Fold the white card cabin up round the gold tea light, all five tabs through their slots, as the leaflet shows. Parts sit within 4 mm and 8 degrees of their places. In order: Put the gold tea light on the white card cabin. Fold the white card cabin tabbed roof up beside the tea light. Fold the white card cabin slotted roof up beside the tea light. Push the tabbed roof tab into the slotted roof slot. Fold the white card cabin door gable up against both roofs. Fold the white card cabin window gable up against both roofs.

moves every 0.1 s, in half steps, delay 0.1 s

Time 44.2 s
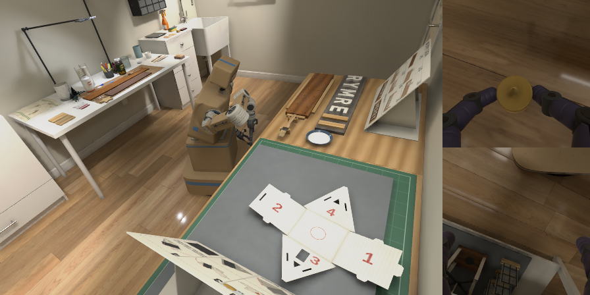C537 R519736575499600500519500598126t500426646i500574647e499663525 L523857721568572486480500402033t500523646i500474647e443761721

L549432466500520500500
L551432463498520499500
L551432460498522499500
L550432457498520499500
L547436455500518497500
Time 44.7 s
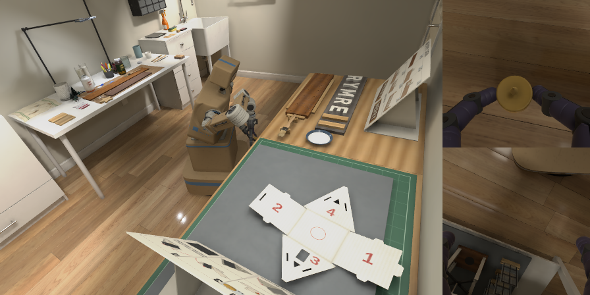C537 R519736575499600500519500598126t500426646i500574647e499663525 L536839711563573473462500408033t500523646i500474647e444760725

L546438452501518498500
L545438451500516500500
L544438448498514499500
L542440444498514499500
L542442441500514500500
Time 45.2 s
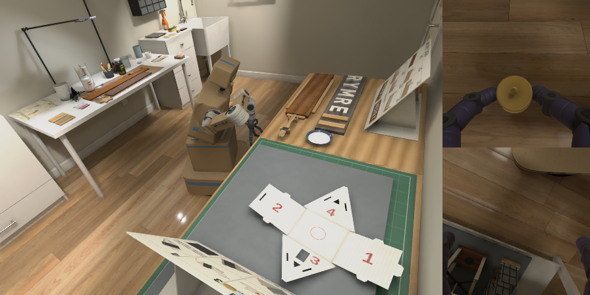C537 R519736575499600500519500598126t500426646i500574647e499663525 L548823697559572465449500414033t500523646i500474647e452764728

L541444439500512500500
L540446437500512500500
L539446435497510500500
L537448433497510500500
L534452431500508500500
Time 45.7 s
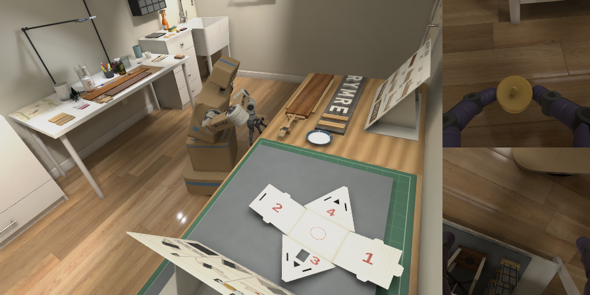C537 R519736575499600500519500598126t500426646i500574647e499663525 L559809680555572458440500420033t500523646i500474647e469771727

L533454430500506500500
L532454427498506499500
L532454424498506499500
L530456426500506500500
L530454426
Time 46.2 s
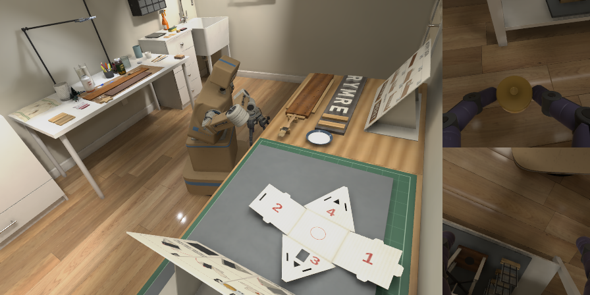C537 R519736575499600500519500598126t500426646i500574647e499663525 L568797661553572455436500423033t500523646i500474647e488774715

L531456429499504502500
L531456429499506502500
L531456429500506500500
L527458431500504500500
L524462439500504500500
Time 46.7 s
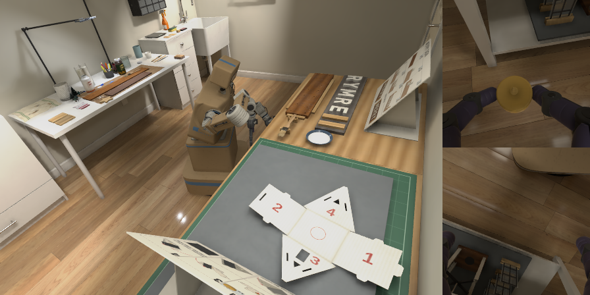C537 R519736575499600500519500598126t500426646i500574647e499663525 L576786642551572453433500426033t500523646i500474647e504770697

L520468451
L515474464
L511480474498502499500
L505488486
hold
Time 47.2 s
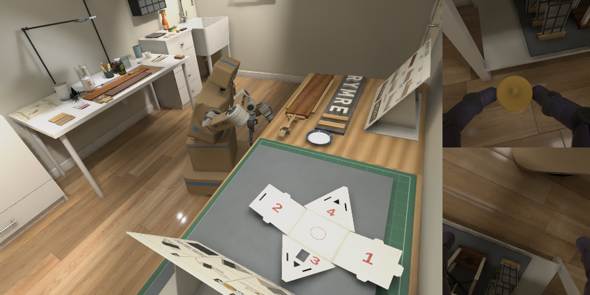C537 R519736575499600501519500598126t500426646i500574647e499663525 L580780630550572452431500428033t500523646i500474647e511767692

hold
hold
hold
L498496503
L498494503
hold
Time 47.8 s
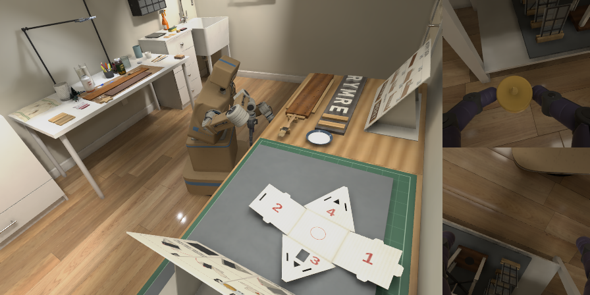C537 R519736575499600501519500598126t500426646i500574647e499663525 L580780630550572452431500428033t500523646i500474647e511767692

hold
hold
R499494502 L499494502
R499490502498500499500 L499488502e508490503
R499484502e499486504 L499482502e510482507
R498476503e498480503 L499474502e507476510
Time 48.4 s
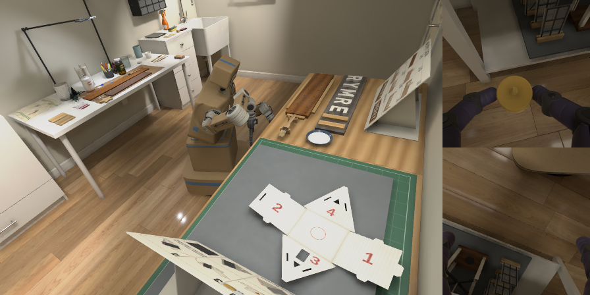C537 R519735575500600500519500598126t500426646i500574647e499661526 L580779630550572452431500428033t500523646i500474647e511765692

R496470502e496476502 L499470502e503470510
R497464500e495468504 L499462502e504462512
R499460502e493462503 L499456502e505456513
R499452502e492456504 L499452502e505452511
R499448502500498497500e491454506 L499448502501500498500e503450502
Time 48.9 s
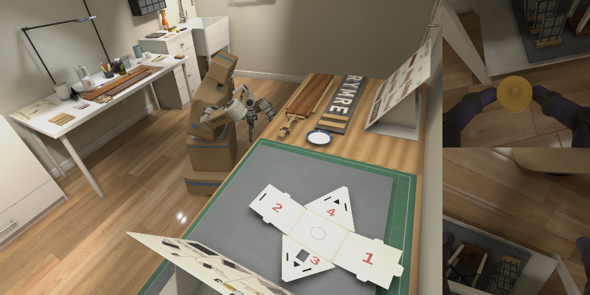C537 R519726575500600500519500598126t500426646i500574647e496651527 L581769630550572452431500428033t500523646i500474647e511755693

R499444502e491454506 L499442502e500448493
R499450502500500500500e494458505 L499448502e501452498
R499454502e494458505 L499452502e504452508
R498456503e495458507 L499456502e505452513
R496456502e497460505 L498458503e504454512
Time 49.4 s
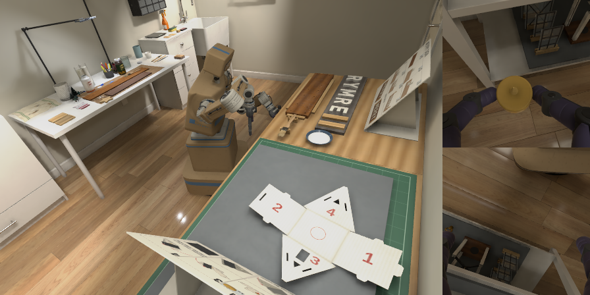C537 R519714575500600500518500598126t500426646i500574647e494639528 L581756630551572452431501428033t500523646i500474647e511742694

R499454502e494458505 L499454502e503452510
R499454502e494458505 L499452502e504452508
R499458502e497460505 L499456502e505452511
R499460502e498462503 L499460502e502454514
R499456502e497460505 L499456502e502452511
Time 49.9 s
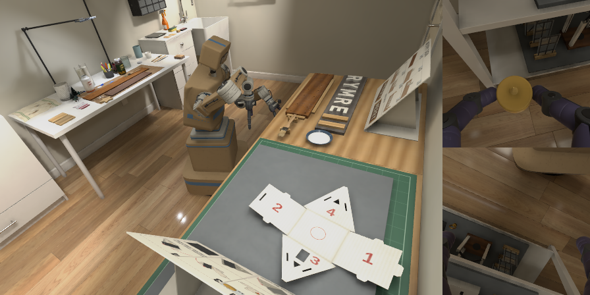C537 R519702575500600500518500598126t500426646i500574647e492628529 L581745630551572452431501428033t500523646i500474647e511730696

R497452500e494456505 L497450500e503450507
R497454500e497458505 L497452500e503450507
R499456502e498460506 L499456502e503450510
R499454502e497458505 L498454503e503452507
R498454503e497458505 L498454503e503452507
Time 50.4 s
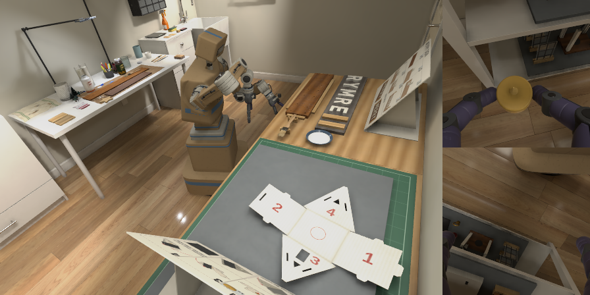C537 R519691575500600500518500598126t500426646i500574647e490616530 L581734630551572452431501428033t500523646i500474647e511717697

R498456503e497458505 L499454502e503450507
R499458502e498460506 L499458502e503452510
R499458502e498460503 L499458502e503452507
R497458500e498460503 L499456502e501452506
R497454500e497458505 L499454502e502452504
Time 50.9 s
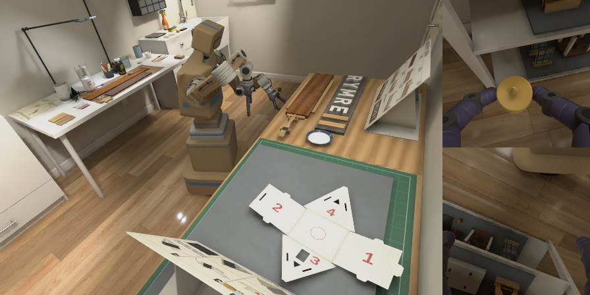C537 R519680575500600500518500598126t500426646i500574647e488605531 L581723630551572452431501428033t500523646i500474647e511704699

R499454502e498460506 L499454502e502452504
R499456502e499462504 L497458500e501452506
R499456502e499458504 L497456500e502452504
R497458500e499460504 L498458503e502454504
R498456503e499460504 L498456503499500502500e502454501
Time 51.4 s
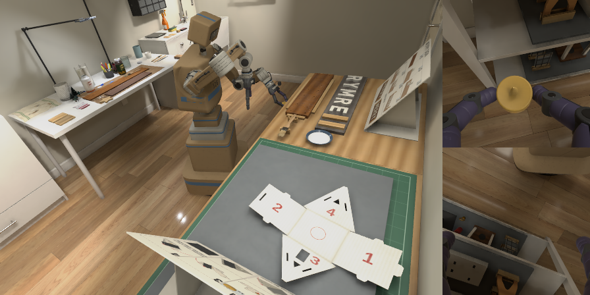C537 R519669575500600500518500598126t500426646i500574647e487594532 L581712630551572452431501428033t500523646i500474647e511692700

R498458503e499460504 L499456502e502452504
R499458502e499460504 L497458500e502452504
R499456502e499460504 L499456502e501452506
R497454500e499458504 L499454502e500452503
R497454500e499458504 L497454500e502452501
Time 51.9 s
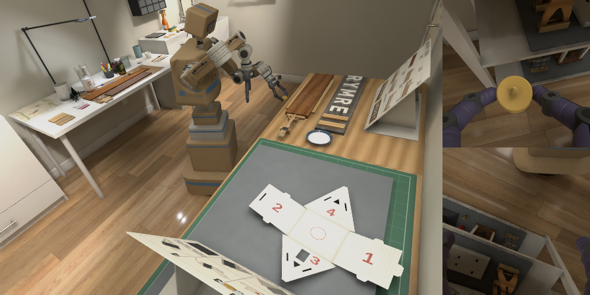C537 R519658575500600500518500598126t500426646i500574647e486583533 L581701630550572452431500428033t500523646i500474647e511680701

R499454502e499458504 L497452500e502450501
R498454503e501458506 L499454502e503450502
R498454503e501458506 L499454502e503452502
R499458502e501460506 L498458503e500454503
R499458502e501460506 L498458503e500454503
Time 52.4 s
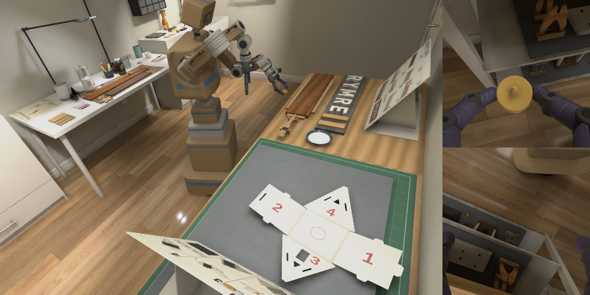C537 R519646575500600500518500598126t500426646i500574647e486571534 L581690630550572452431500428033t500523646i500474647e510668701

R497458500e502460504 L499458502e502452504
R497464500e503464502 L497464500e503454507
R499470502e503468502 L497470500e501460508
R499478502e503476502 L498478503e502470504
R497484500499500502500e503486502 L498484503e502482501
